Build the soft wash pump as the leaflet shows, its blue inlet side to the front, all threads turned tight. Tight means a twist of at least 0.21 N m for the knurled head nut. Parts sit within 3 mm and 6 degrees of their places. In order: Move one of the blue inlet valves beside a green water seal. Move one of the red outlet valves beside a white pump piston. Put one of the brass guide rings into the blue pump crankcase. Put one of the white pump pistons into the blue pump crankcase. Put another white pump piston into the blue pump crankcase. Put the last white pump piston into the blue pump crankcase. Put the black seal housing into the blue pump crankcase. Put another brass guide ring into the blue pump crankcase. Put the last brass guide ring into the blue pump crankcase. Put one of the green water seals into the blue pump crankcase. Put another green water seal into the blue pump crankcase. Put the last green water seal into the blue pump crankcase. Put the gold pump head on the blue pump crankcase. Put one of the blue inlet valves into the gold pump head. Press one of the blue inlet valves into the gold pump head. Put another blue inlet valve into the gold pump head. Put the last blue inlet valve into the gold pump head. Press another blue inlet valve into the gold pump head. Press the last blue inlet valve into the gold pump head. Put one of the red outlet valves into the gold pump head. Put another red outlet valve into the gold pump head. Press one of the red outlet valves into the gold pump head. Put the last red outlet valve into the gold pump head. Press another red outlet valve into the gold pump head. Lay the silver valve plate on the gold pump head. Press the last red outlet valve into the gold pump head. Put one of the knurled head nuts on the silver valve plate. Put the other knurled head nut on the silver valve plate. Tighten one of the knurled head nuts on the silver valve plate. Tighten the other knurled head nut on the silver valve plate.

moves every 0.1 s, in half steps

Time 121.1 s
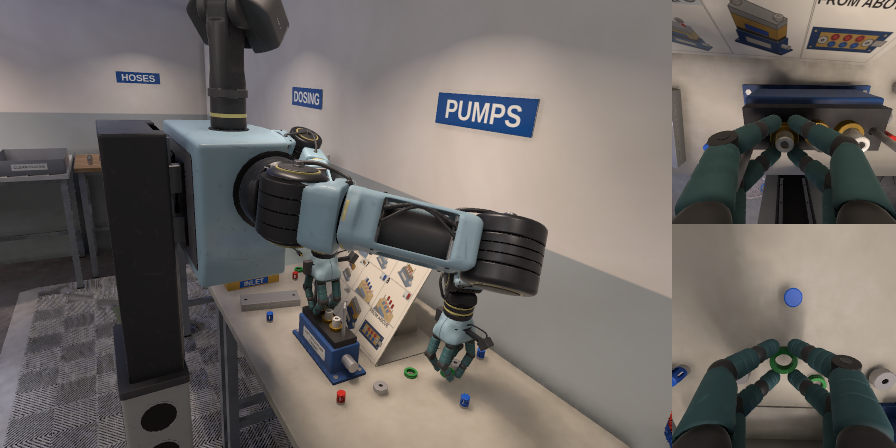C519 R567643434500600500413500450007t519488631i519511631m481511631r481488631e555554368 L497627465500600500550500413005t519511631i519490631m481489631r481511630e476550533

L500516500
L498512499
hold
hold
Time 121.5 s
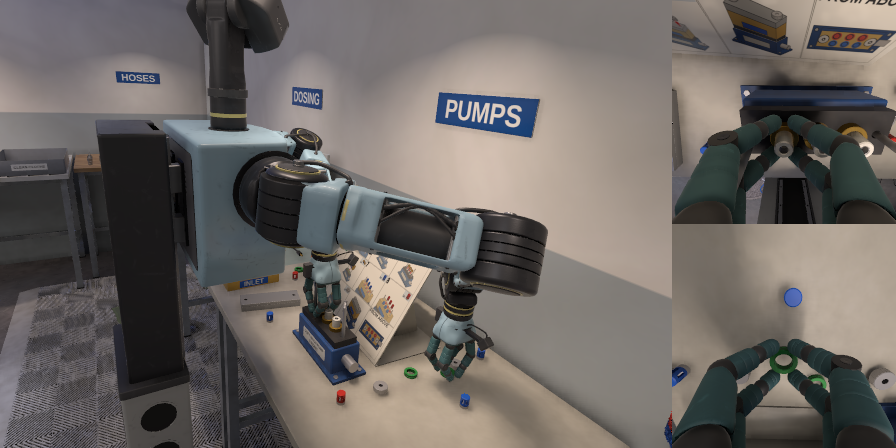C519 R567643433500600500413500450007t519488631i519511631m481511631r481488631e555554368 L498629464500600500550500413005t519511631i519490631m481489631r481511630e477551532

hold
R493480505500494500500 Li500500499m500500499r500500499
R485454508500486500500 Lt500503500i500497500m500497500r500503500
R469428515500474500500 L499504502t500507501i500493501m500493501r500507501
R452412522500462500500 L497498501t500508501i500492501m500492501r500507501
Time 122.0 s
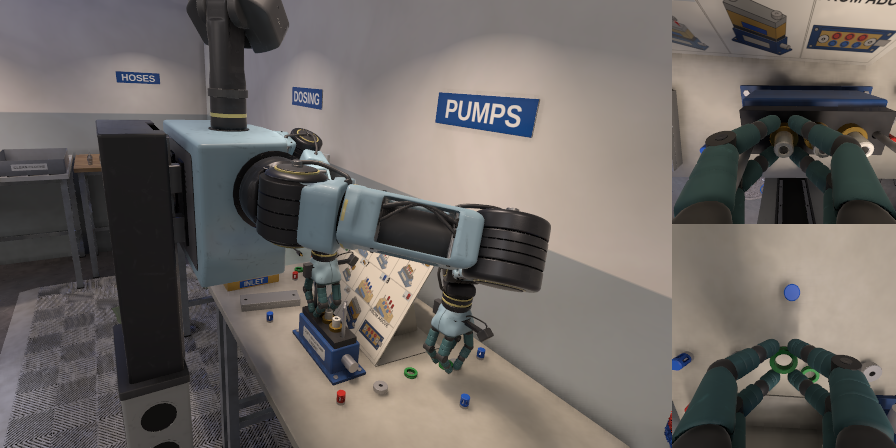C519 R565637435500600500417500444007t519488631i519511631m481511631r481488631e555551367 L498629464500600500550500413008t519513630i519488630m481487630r481513630e477551532

R439406529500454500500 L497478501t500508501i500492501m500492501r500506501
R431406531500450500500 L497452501m500496500
R424410532500450500500 L500416500t500501500i500498500
R419416534500450500500 L499390502e480420516
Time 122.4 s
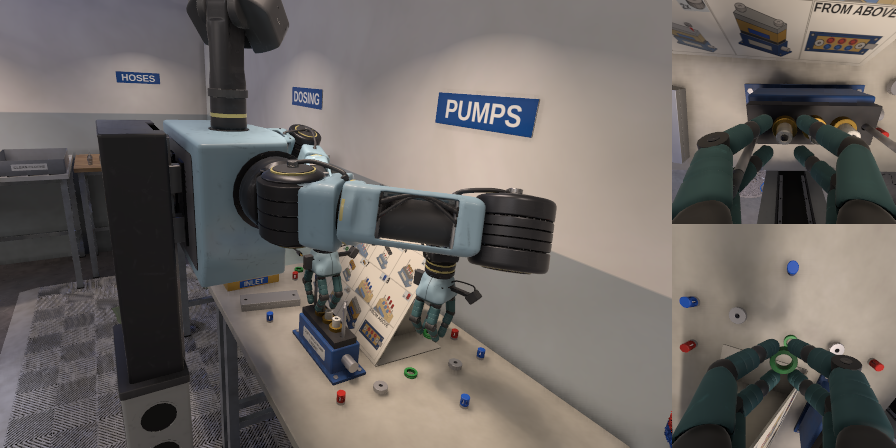C519 R555621439500600500435501424007t519488631i519511631m481511631r481488631e555545367 L498622465500600500550500413023t519520631i519481631m481481631r481519631e476547533

R410426536499450502500 L496386516500502500500e464418524
R403436537499450502500e504452539 L491400538500504500500e444426538
R395452539499450502500 L483436575500506500500
R390468541500450500500 L477470606500510500500
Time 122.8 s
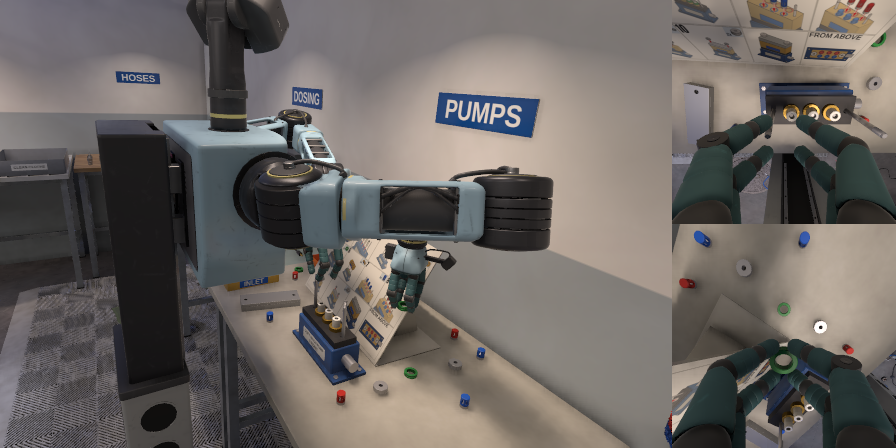C519 R540609445500600500459500409007t519488631i519511631m481511631r481488631e556540373 L497605470500600500549500413022t519519631i519481631m481481631r481519631e468537539

R385488541500450500500 L472502628500512500500
R384506538500450500500 L472522637502512501500
R385524534499450502500 L472534637502512501500
R388538531499452502500 L471542634502512501500
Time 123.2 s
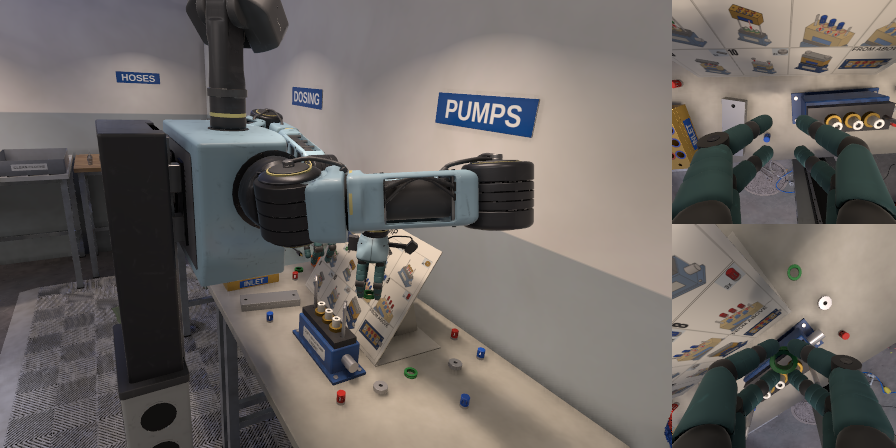C519 R521609452501600500486500401007t519488631i519511631m481511631r481488631e556539386 L493606491500600499543499409022t519519631i519481631m481481631r481519631e446540550

R395550528499452502500 L470548633502514501500
R405556524502456501500 L470550633502514501500
R427554518502464501500 L468554632502512501500
R451548510502476501500r500502499e485504544 L469556631502512501500
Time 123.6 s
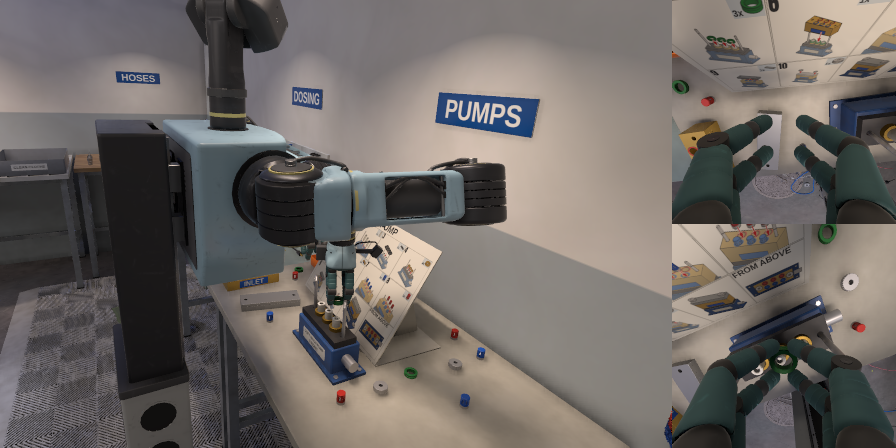C519 R505617456501600500512500401007t519488631i519511631m481511631r481488631e553544401 L488613513500600499535499406022t519519631i519481631m481481631r481519631e424545552

R475534505 L468558628502512501500e412510487
R490520502 L468560628503514499500e427504488
L468562628503514499500
L468564628503514499500
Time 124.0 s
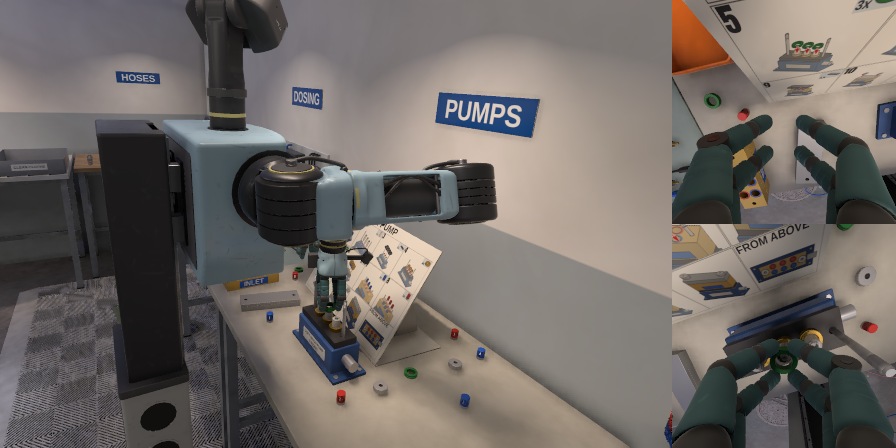C519 R502621457500600500517500401007t519488631i519511631m481511631r481488630e552545405 L483622534500600499528499404022t519519631i519481631m481481631r481519631e412547550

L466566627503512499500
L467566625503512499500
L469566617503512499500
L472566603503512499500
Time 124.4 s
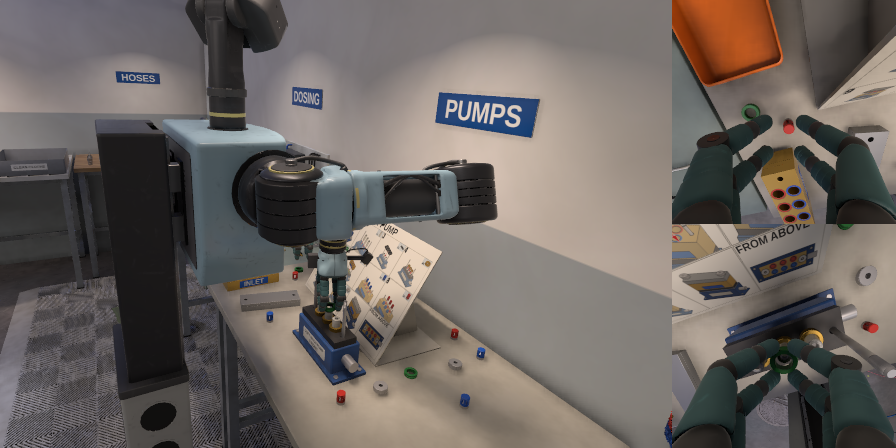C519 R502621457500600500517500401007t519488631i519511631m481511631r481488630e552545405 L477633555500600499522499402022t519519631i519481631m481481631r481519631e409549549

L479560577
Rm500498499 L487554550502506501500
L493536526
hold
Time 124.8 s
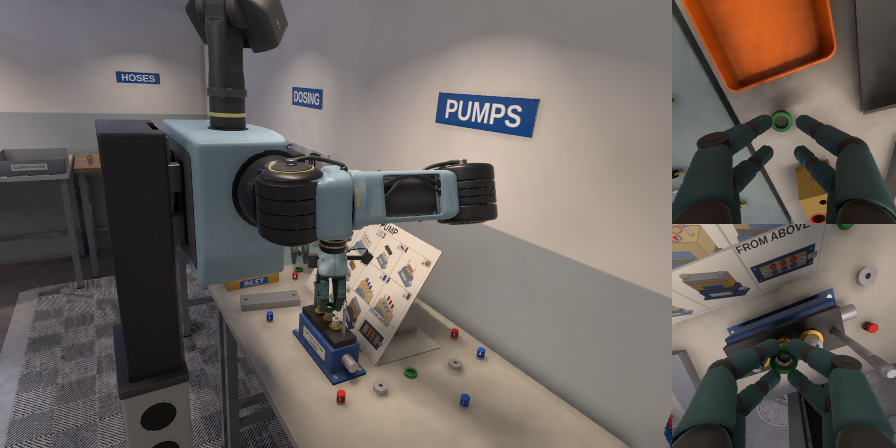C519 R502621457500600500517500401007t519488631i519511631m481511631r481488630e552545405 L475641565500600499518499402022t519519631i519481631m481481631r481519631e412550550

hold
R499502497
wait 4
R500504496
L504500497
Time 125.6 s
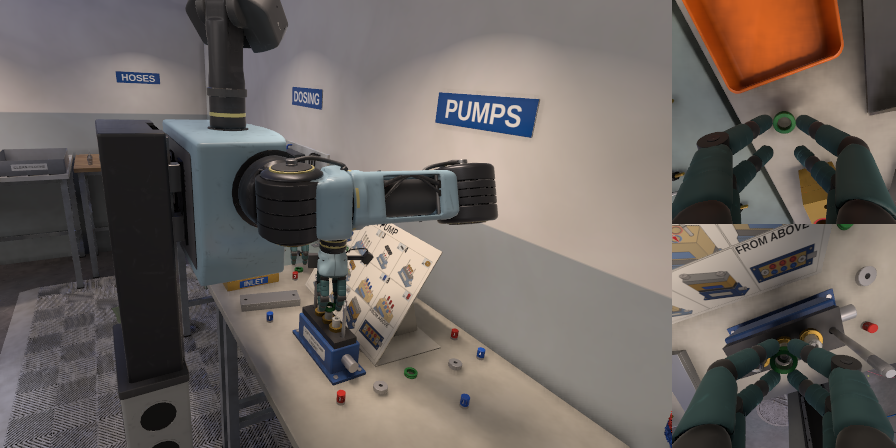C519 R502621457500600500517500401007t519488631i519511631m481511630r481488630e552545405 L474642566500600500517500402022t519519631i519481631m481481631r481519631e412550550

hold
hold
L501502498
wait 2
L499518497
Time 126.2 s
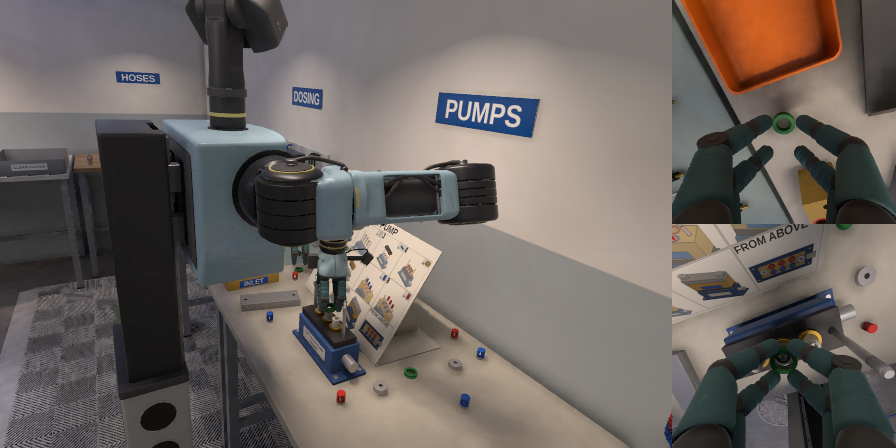C519 R502621457500600500517500401007t519488631i519511631m481511630r481488630e552545405 L475642566500600500517500402022t519519631i519481631m481481631r481519631e412550550

R498506499r500501500 L499534497
R498508499 L501546498
R500510500 L500546500
R500510500 L501536498
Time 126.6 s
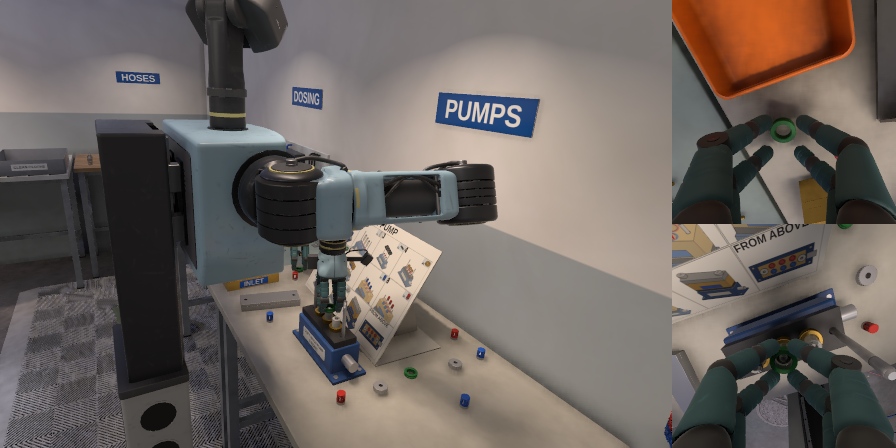C519 R502622457500600500517500401007t519488631i519511631m481511630r481488631e552545405 L475648566500600500517500402022t519519631i519481631m481481631r481519631e415552551

R499510497r500502499 L501524498t500495500i500505500m500505500r500495500
R499508497 L501514498
R499506497 Lt500495500i500505500r500495500
Lt500495500i500505500m500505500r500495500
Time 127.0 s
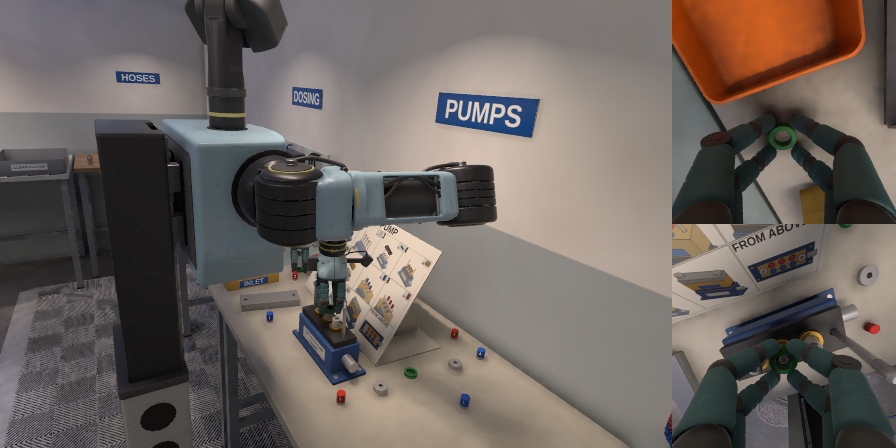C519 R502622457500600500517500401007t519488631i519511631m481511630r481488630e552546405 L475650565500600500517500402015t519515631i519484631m481485631r481515631e416552551

Rm500499500 Lt500498499i500502499m500502499r500498499
Lt500497499i500504499m500503499r500496499
Lm500503499r500496499
L498502499
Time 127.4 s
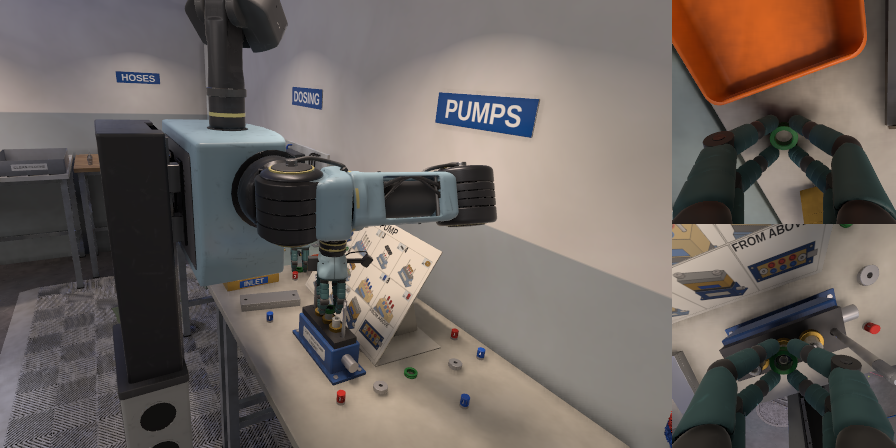C519 R502622457500600500517500401007t519488631i519511631m481511630r481488630e552546405 L475650566500600500517500402009t519512630i519487630m481488630r481512630e416553551

L498496499
L498484499
L500474500
L501464498
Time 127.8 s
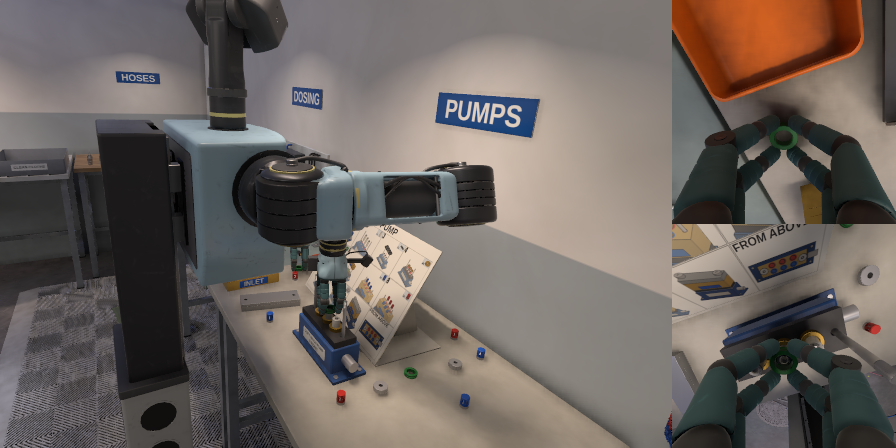C519 R502622457500600500517500401007t519488631i519511631m481511630r481488630e552546405 L475648566500600500517500402007t519512630i519488630m481489630r481511630e415552551

L501462498t500499500
L501474498
L501486498i500502500
hold
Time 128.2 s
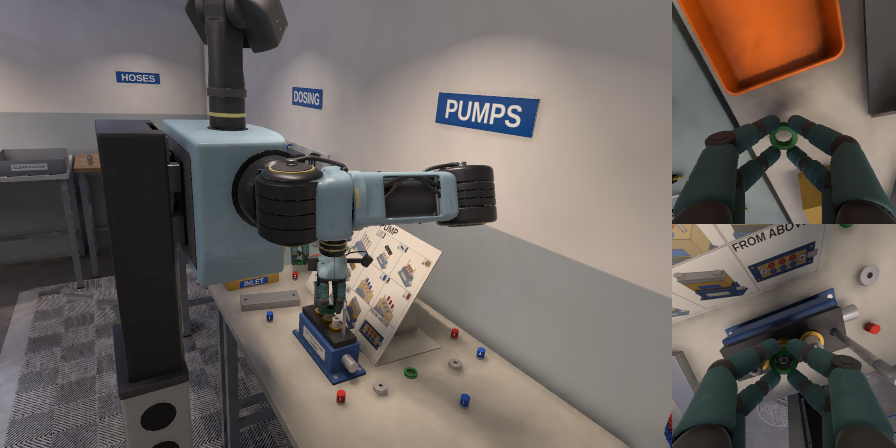C519 R502622457500600500517500401007t519488631i519511631m481511631r481488630e552546405 L475643566500600500517500401007t519511630i519488630m481489630r481511630e412551550

hold
Lt500499500m500502500
hold
Rr500501500
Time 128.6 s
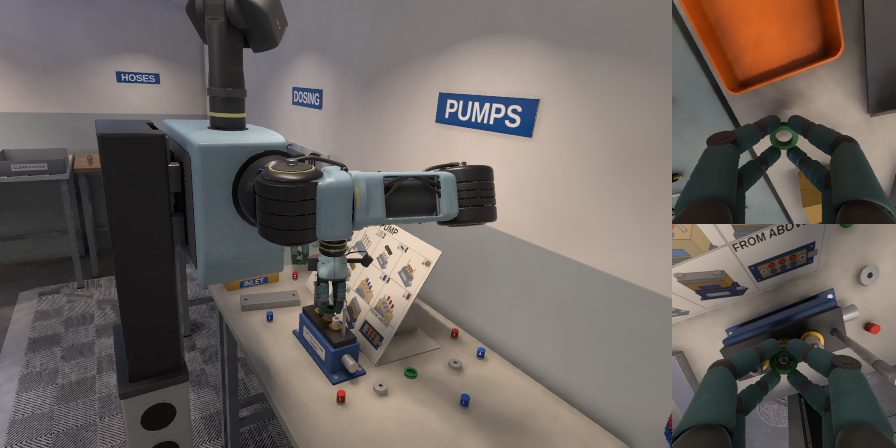C519 R502622457500600500517500401007t519488631i519511631m481511631r481488630e552546405 L475643566500600500517500402006t519511631i519489631m481489630r481511630e412551550

Rt500498500i500502500m500502500r500498500
Rt500496500i500505500m500505500r500496500
Rt500496501r500495501
Rt500496501i500504501m500505501
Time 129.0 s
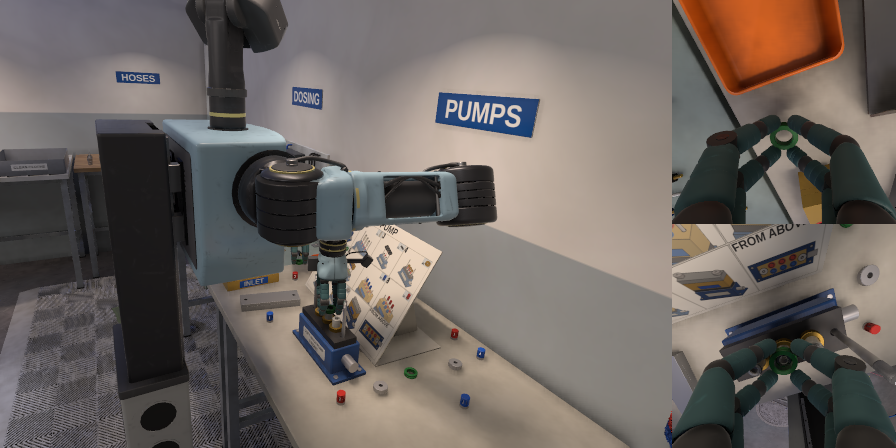C519 R502623457500600500517500401014t519485631i519515631m481515631r481485631e552546405 L475643566500600500517500402006t519511631i519489631m481489631r481511630e412551550

Rm500502501
Rt500499500
R499500497
R499496497
R499490497
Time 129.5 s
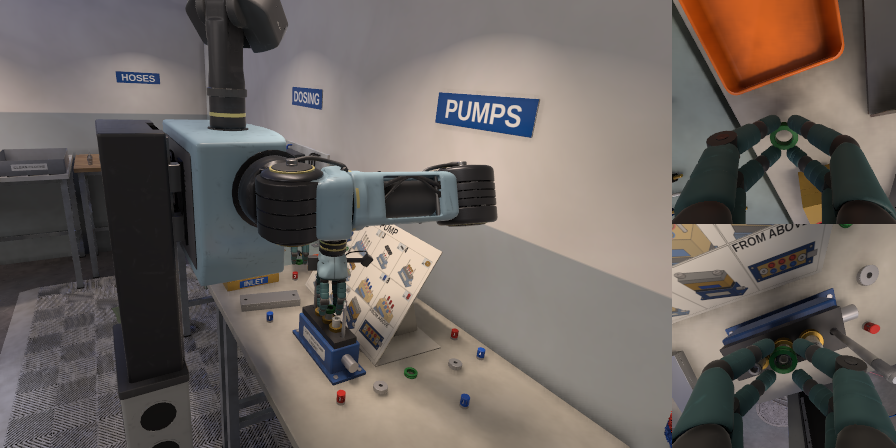C519 R502622457500600500517500401017t519483631i519517632m481516631r481484631e552545405 L475643566500600500517500402006t519511631i519489631m481489631r481511630e412551550

R496486498t500503499i500495499m500495499r500504499
R488486498t500508497i500488496m500488496r500511496
R480492496t500504499i500494498m500494498r500505498
R473498495t500507498i500489496m500489496r500511496
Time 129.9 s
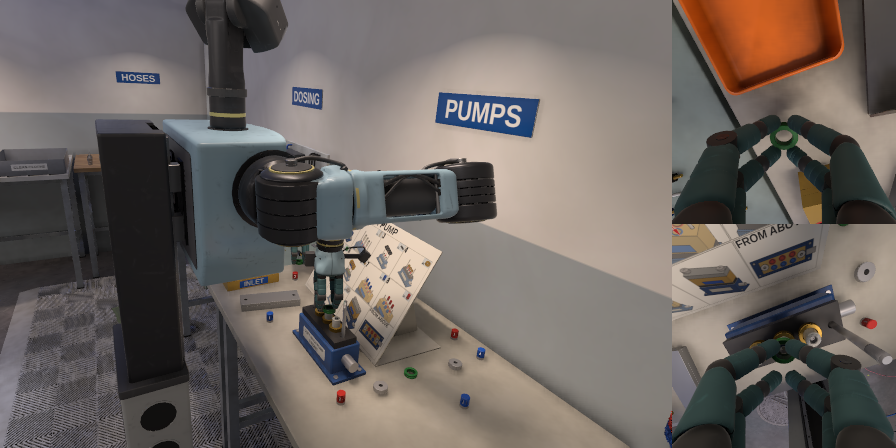C519 R500620456500600500517500401004t519489630i519509629m481509629r481490629e552544406 L475643566500600500517500402006t519511631i519489631m481489631r481511630e412551550

R476504494t500497502i500505502m500505502r500496502
R484508496
R492514498
R496516498
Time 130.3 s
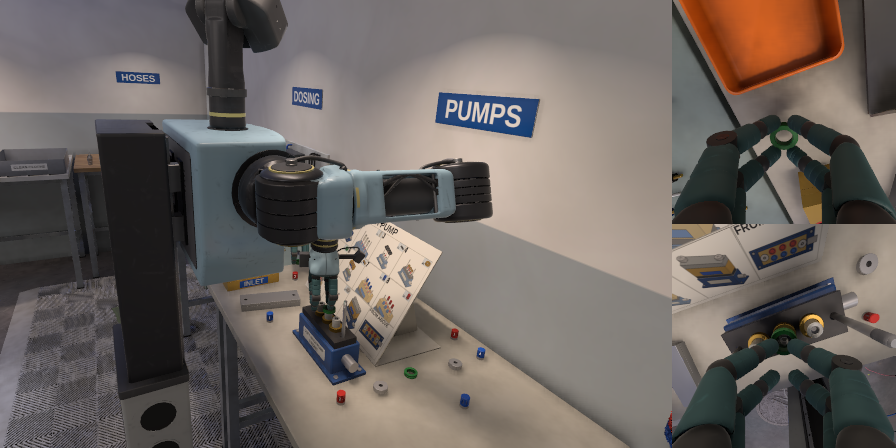C519 R498620456500600500517500401008t519487631i519511630m481513631r481487631e551545407 L475643566500600500517500402006t519511631i519489631m481489631r481511630e412551550

R499520497
R499522497i500504501
R501522498t500496500i500506501m500503500r500497500
R501524498t500495500i500507501
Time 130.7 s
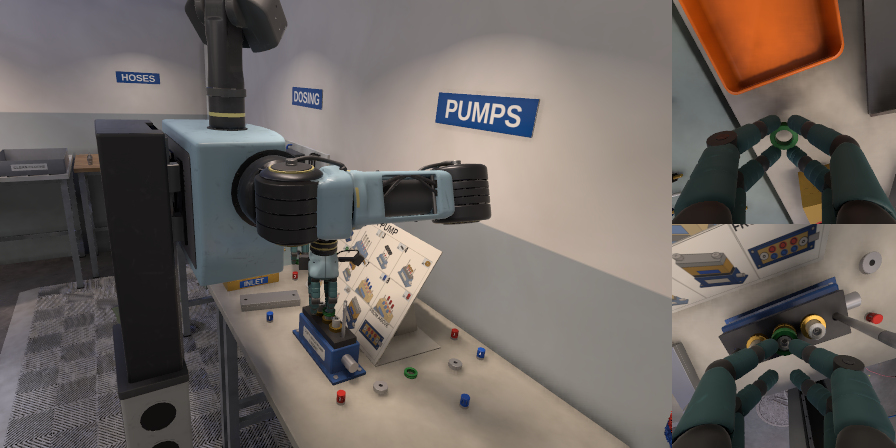C519 R497622456501600500517500401009t519487630i519512630m481515631r481485631e551546408 L475643566500600500517500402006t519511631i519489631m481489631r481511630e412551550

R501526498i500508502
R499528497t500494501i500509502
R499528497i500509503
R500532496i500507503m500498500r500501500
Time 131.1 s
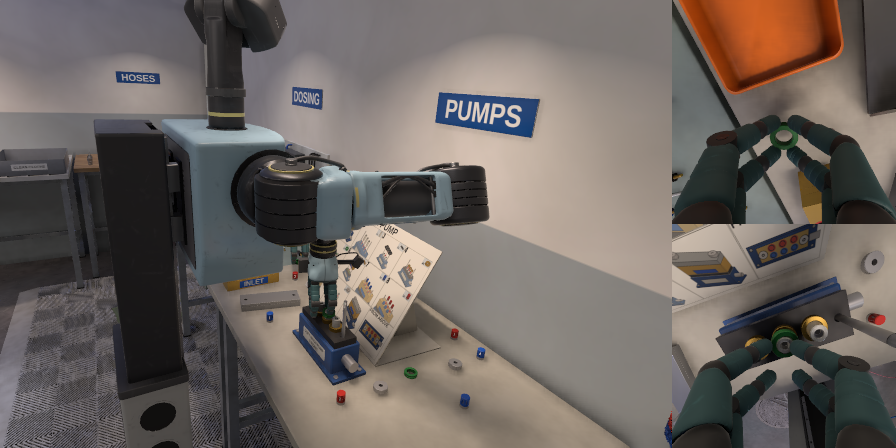C519 R497624456501600500517500401016t519481631i519513628m481516631r481484631e551547409 L475643566500600500517500402006t519511631i519489631m481489631r481511630e413551550

Rt500505499i500498502m500492498r500507498
R501530498t500507498i500497501m500491497r500508497
Ri500497502r500508497
Rt500508498i500496502m500495498r500506498
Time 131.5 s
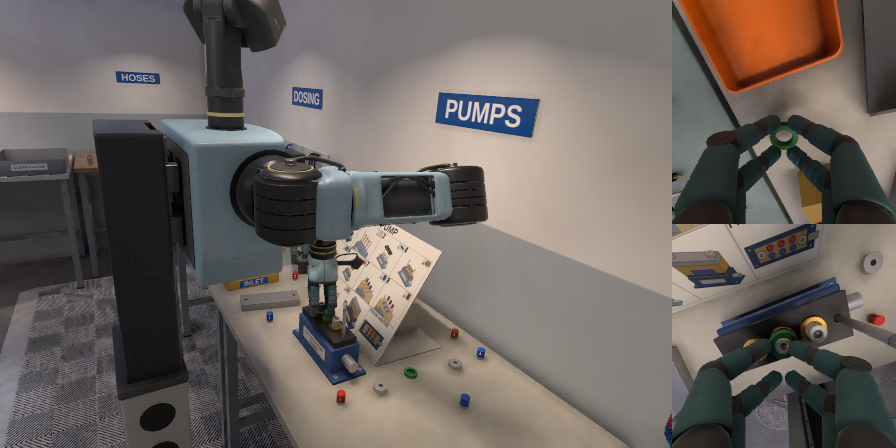C519 R498624456502600500517499401016t519480631i519512626m481508629r481491628e550547409 L475643565500600500517500402006t519511631i519489631m481489631r481511630e413551550

Rt500509497i500495501m500496498r500505498
Rt500510497i500493501m500495498r500504498
Rt500508498i500495501m500497499r500503499
R501520498t500502500i500498501m500499500r500501500
R501516498t500499500i500501500m500502500r500498500
R501510498r500499500
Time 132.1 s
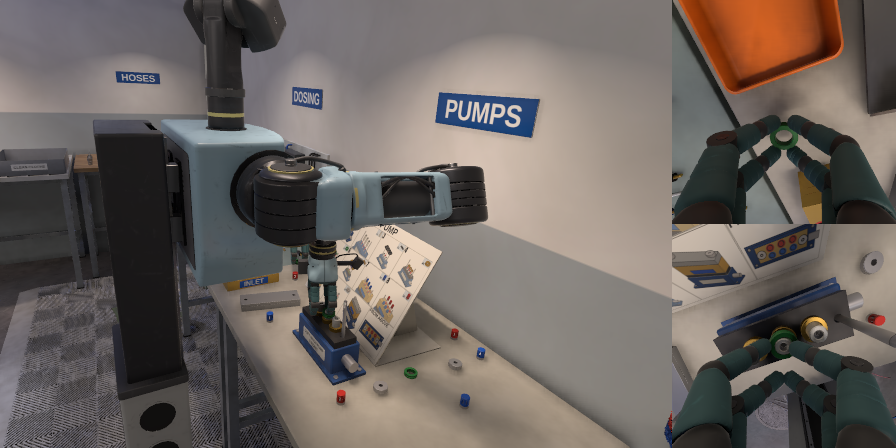C519 R498624456502600499517499401017t519480631i519513625m481507628r481493628e550547409 L475643566500600500517500402006t519511631i519489631m481489631r481511630e413551550

R501500498m500501500
R500478500
R498456499501502503500
R498452499502514501500t500501500i500501502m500506501r500494501
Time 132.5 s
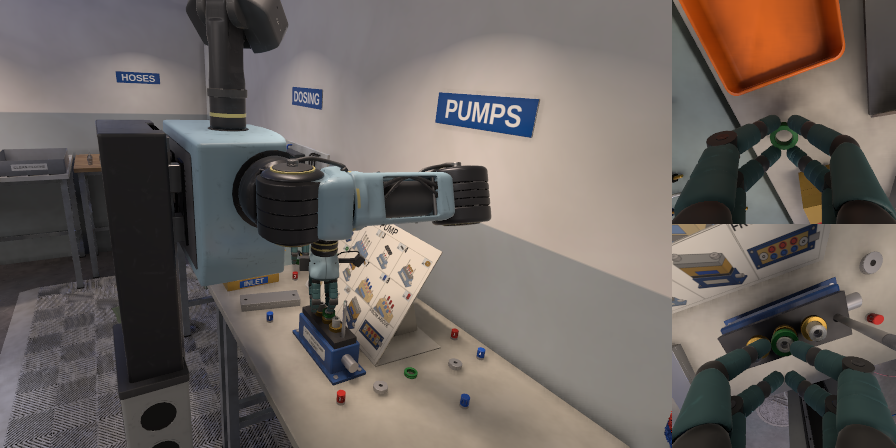C519 R498621456500600500517500401018t519479631i519514625m481508628r481492628e551546408 L475643566500600500517500402006t519511631i519489631m481489631r481511630e412551550

R499464497500530500500t500502500i500501503m500508502r500492502
R501478498500542500500i500503504m500509502r500491502
R500486500500548500500i500503504r500493502
R502488501500550500500i500503502m500504501
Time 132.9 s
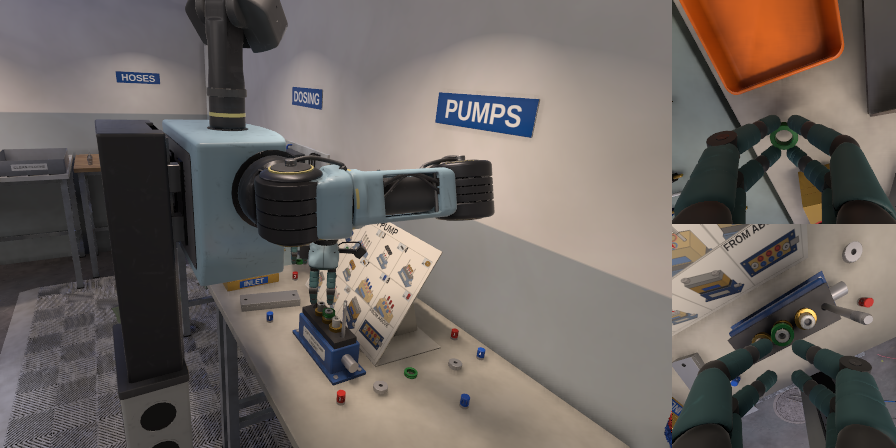C519 R498616456500600500497500400019t519481631i519516629m481516630r481484630e552543407 L475643566500600500517500402006t519511631i519489631m481489631r481511630e412551550

R502490501500550500500i500502502
R501490503500550500500i500502501
R501490503500550500500
R503490504500550500500
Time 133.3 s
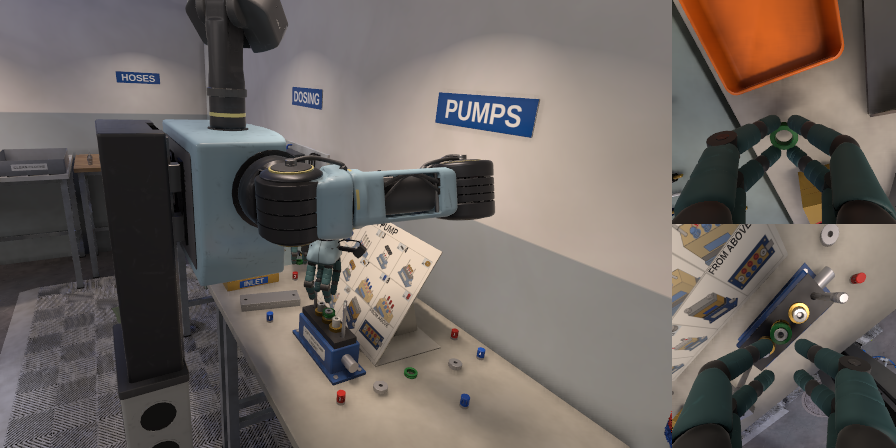C519 R498613457500600500469500405021t519481631i519519631m481518631r481482631e552543406 L475643566500600500517500402006t519511631i519489631m481489631r481511630e412551550

R503492506500550500500
R505496507500550500500
R506498510500550500500
R506502510500550500500
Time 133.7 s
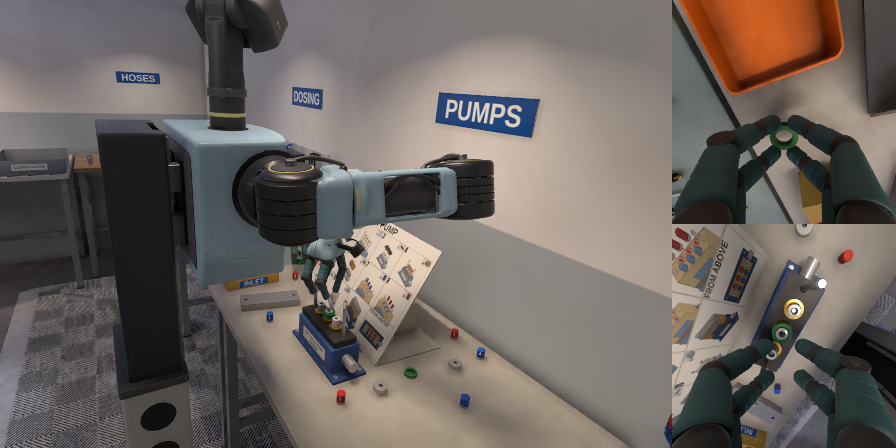C519 R499612458500600500443500418021t519481631i519519631m481518631r481482631e552543406 L475643566500600500517500402006t519511631i519489631m481489631r481511630e412551550

R506506510500550500500t500499500i500501500m500502500r500498500
R504510509500550500500
R503514506500550500500
R503520504501542498500
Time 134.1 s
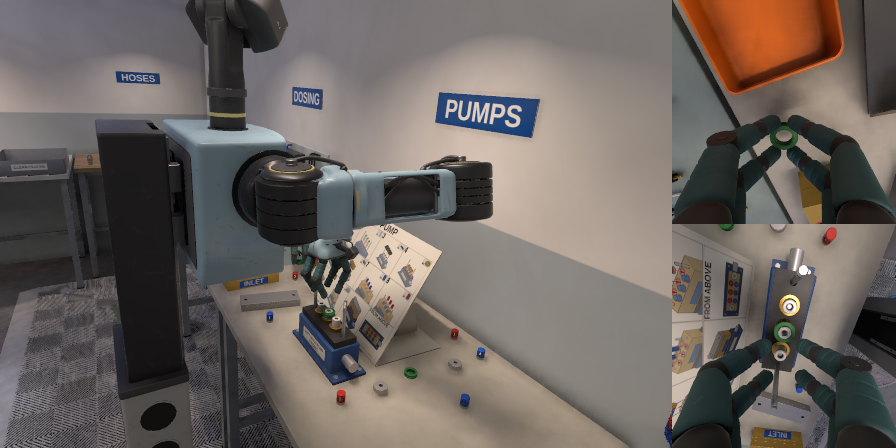C519 R500613460500600499422499437023t519481631i519520631m481520631r481480631e551544407 L475643566500600500517500402006t519511631i519489631m481489631r481511630e412551550

R504524502501534498500
R502520501
R500512500502510501500
hold
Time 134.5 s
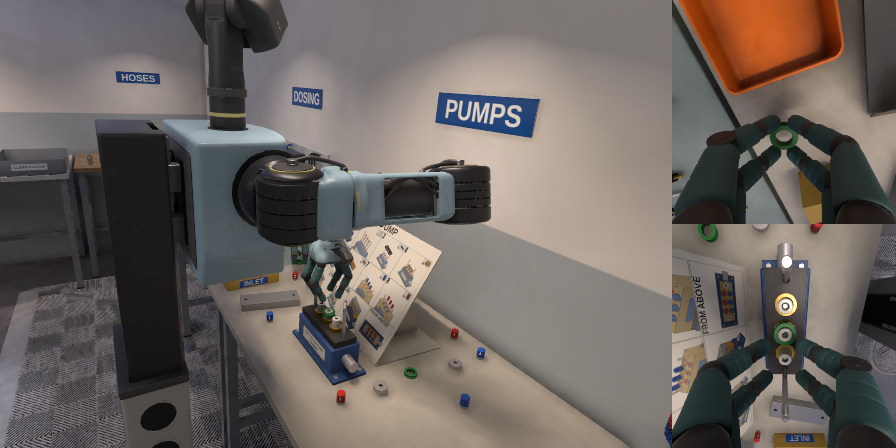C519 R500615461500600500414500449023t519480631i519520631m481520631r481480631e551546408 L475643566500600500517500402006t519511631i519489631m481489631r481511630e412551550

R499504497
hold
hold
R499514497t500504500i500495500m500496500r500504500
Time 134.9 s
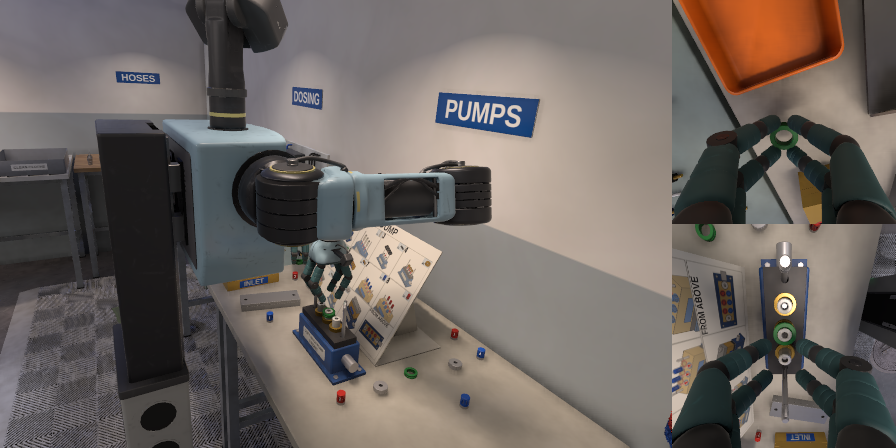C519 R500616461500600500414500450023t519480631i519520631m481520631r481480631e551546407 L475643566500600500517500402006t519511631i519489631m481489631r481511630e412551550

R496522498
R496522498t500504500m500496500
R498516499t500504500i500495500m500496500r500504500
R501514498t500504500i500495500m500496500r500504500
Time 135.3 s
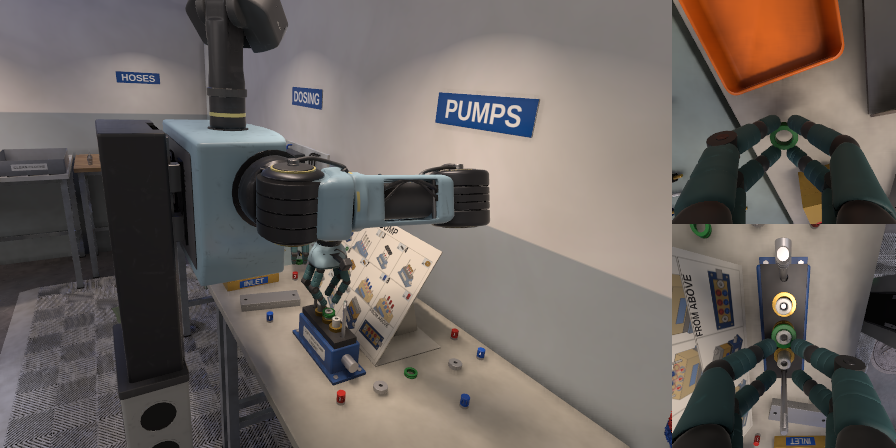C519 R500618461500600500414500450012t519486631i519514631m481515631r481484631e551547408 L475643566500600500517500402006t519511631i519489631m481489631r481511630e412551550

R501516498t500504500i500495500m500496500r500504500
R499518497t500504500i500497500m500496500r500504500
R498516499t499500500m500499500r500501500
R497514501t500506498i500490496m500491497r500509497
